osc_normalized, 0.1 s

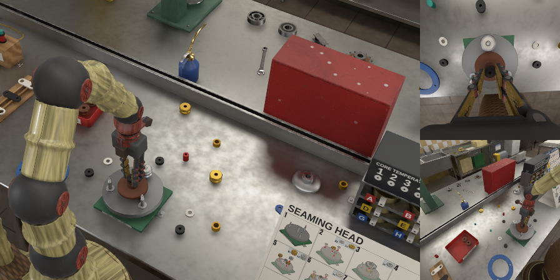R 398 173 125, 0 0 -100, 21 -98 0, 27. Base. Camera -287 -689 1467, 52 44 -73, 68 -73 5

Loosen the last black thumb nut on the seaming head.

[0.000, 0.000, 0.000, 0.000, 0.000, 0.000, 0.42, 0.000, 0.000, 0.000]
